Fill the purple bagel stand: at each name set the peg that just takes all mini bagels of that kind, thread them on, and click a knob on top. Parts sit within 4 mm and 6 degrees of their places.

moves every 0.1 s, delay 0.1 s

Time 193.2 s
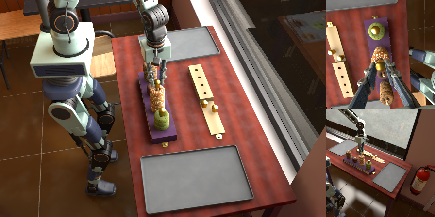C550 R492728475500600500404500470025e444608529

R500503500
R500506500
R500508500
R500508499
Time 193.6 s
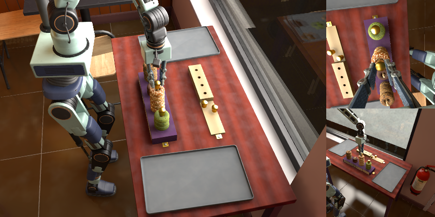C550 R492730476500600500405500470025e445608529

R500508500
R500511501
R500511501
hold
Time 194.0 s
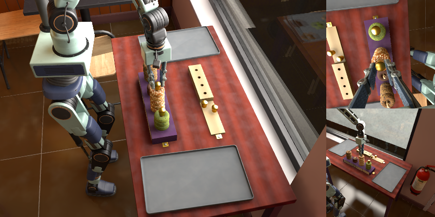C550 R492731475501600500404501470025e446609528

R499510501500500501500
hold
R499509501
R499505501
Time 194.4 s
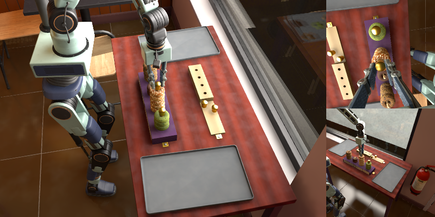C550 R492731475501600500405501470025e446609528

R499500500500500501515
R499500500
hold
hold
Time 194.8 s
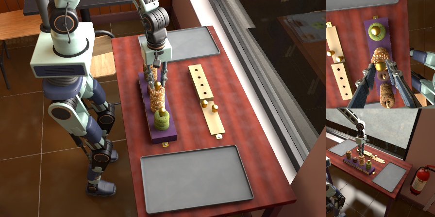C550 R492731475500600499405500470036e446609529

R500499500
hold
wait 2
R500492500
R501483500
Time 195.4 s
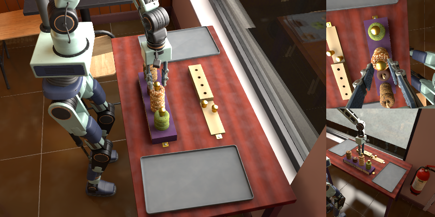C550 R492730475500600500405500470040e446608529

R502471501
R507465501
R523474501
R539490502
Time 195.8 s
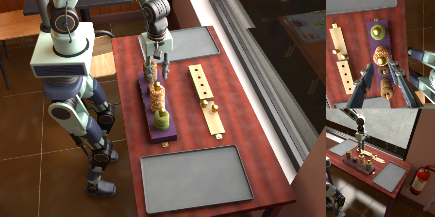C550 R493719476500600500405500470040e439605529

R546508503
R544521503
R540529502e541528502
R540533502
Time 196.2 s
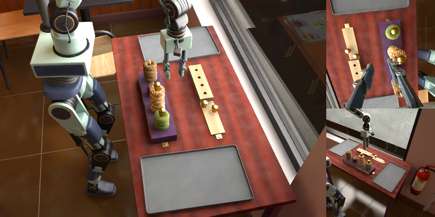C550 R511720476499600500405499470040e453613530

R539534503
R539534502
R539533502
R539533502
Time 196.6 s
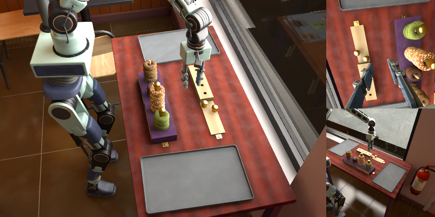C550 R528734477499600500405499470040e469627529

R538534502
R536535502
R532536502
R526533501
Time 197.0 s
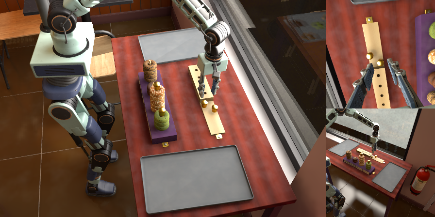C550 R544749478499600500405499470040e481643526

R516526500
R508518500
R503509499
hold
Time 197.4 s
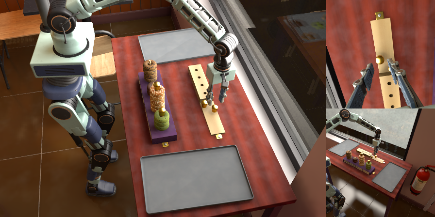C550 R552760479499600500405499470040e487653523

hold
hold
R500508499e502506502
R500517498
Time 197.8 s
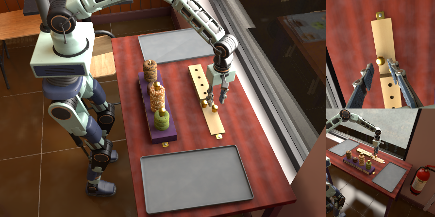C550 R552761479500600500405500470040e487654523

R500520499
R500516499
R499510500
hold
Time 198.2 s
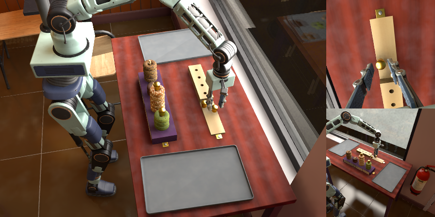C550 R552768478500600499405500470040e488658522

hold
R500499500501500499460
R500500500
R500500500500500500500
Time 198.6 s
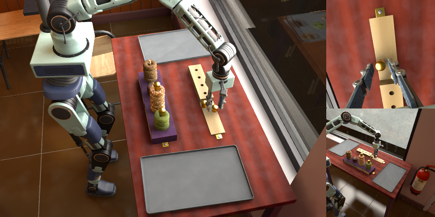C550 R552769478500600500405500470040e488658522

hold
hold
hold
hold
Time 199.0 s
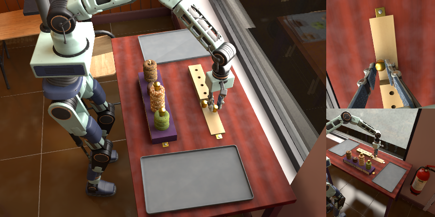C550 R552769478500600500405500470025e488658522

hold
R500492500
R500483500
R496471501
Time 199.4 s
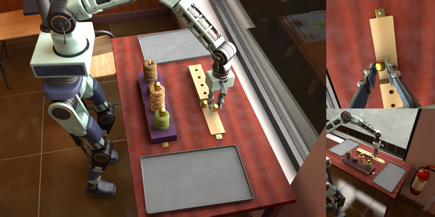C550 R552767478501600500405500470025e488658522

R490465502
R476466506
R463473509
R455479512e476462519
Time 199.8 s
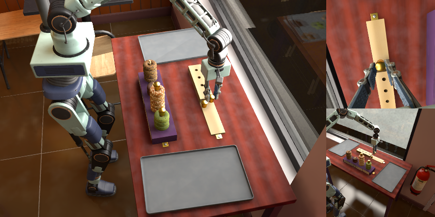C550 R545753480501600500405501470025e483646525

R453482512
R454483512
R453483511
R453482512
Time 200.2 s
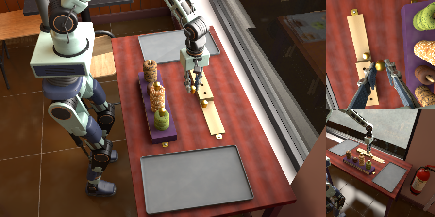C550 R525745485501600500405501470025e471629533

R454483511
R453485512
R453489511
R456497511e470482504
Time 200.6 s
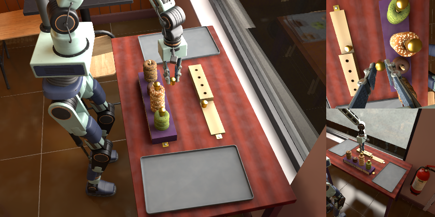C550 R504738491501600500405501470025e455615535

R461505510
R472508507
R482507504
R493504501
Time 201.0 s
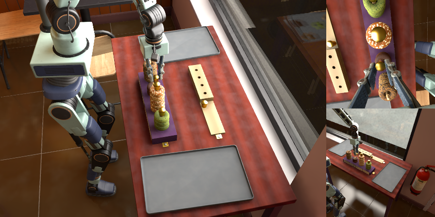C550 R490740494501600500405501470025e444608536

hold
hold
R500500500
R500501501
R499504505
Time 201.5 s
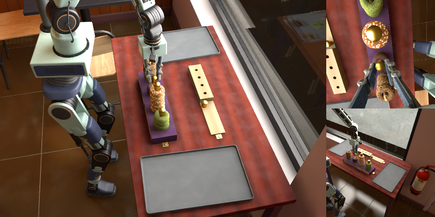C550 R489741494500600500405500470025e443608536

R497507508
R498508507
R499508504
R500508501
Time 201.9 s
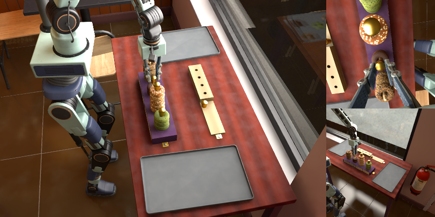C550 R488744497500600500405500470025e444609537

R500507500
R500504500
hold
hold
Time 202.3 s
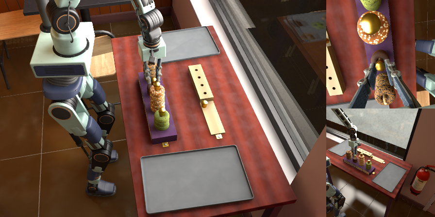C550 R488746497500600500405500470025e446610536

R500503500
R500506499
R500508499
R500508499
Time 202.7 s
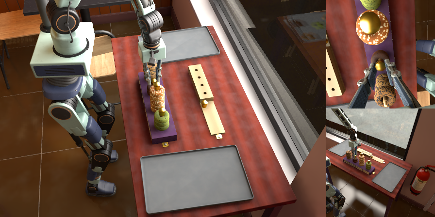C550 R488748497500600500405500470025e447610536

R499508499
R500510499
R500511500
hold
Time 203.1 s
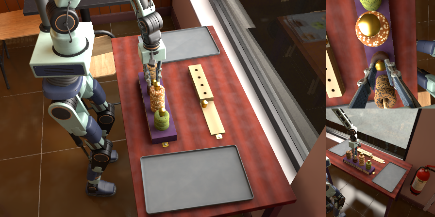C550 R488749496501600500404501470025e449611535

hold
R500505501
R500501500500500500515
R500500500
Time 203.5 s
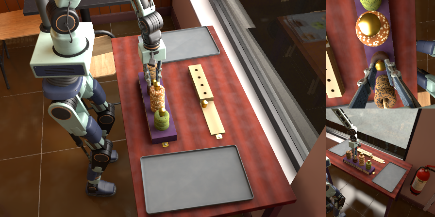C550 R488749497500600500405500470025e448611536

R500499500
hold
hold
hold
hold
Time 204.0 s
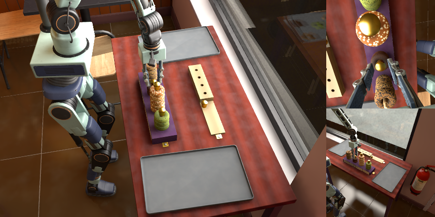C550 R488748497501600500405500470040e448611536

hold
R500499500
R500491500
R501481500
R505469499
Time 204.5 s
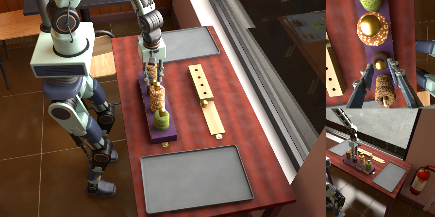C550 R488746497501600500405501470040e447610536

R511463498
R528476495
R545495491500501501500
R552512489e549529507
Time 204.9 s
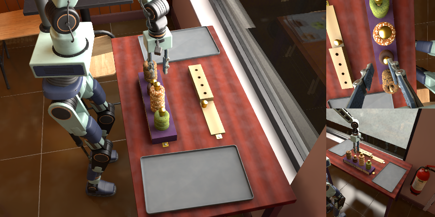C550 R496734495501600500404501470040e441607536

R551521489500501500500
R548525490
R548526490500501499500
R548526490500501499500
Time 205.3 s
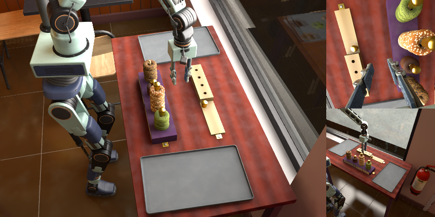C550 R518742490499600500404499472040e462621537

R547527490500501499500
R542529491500501499500
R537530493
R524526495
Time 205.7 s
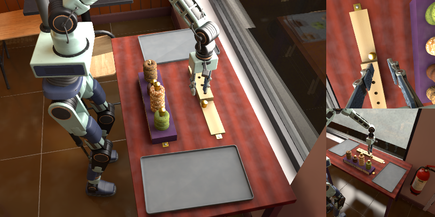C550 R537754486498600500404499473040e477637533

R511519498
R504510499
hold
hold
